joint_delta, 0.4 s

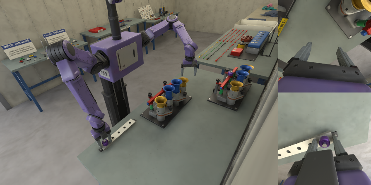R joints 151 40 -31 125 -55 -17 27, 303 -452 31, 1 0 -100, -21 -98 0, 54. L joints 135 66 33 117 75 82 -40, 439 320 141, 0 0 -100, -84 -54 -1, 84. Torso joints 811. Base. Camera 876 -712 781, -56 58 -59, 77 63 -10

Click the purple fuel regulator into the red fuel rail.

R492492504501493506510460 L499500500500500499500500 B500500500
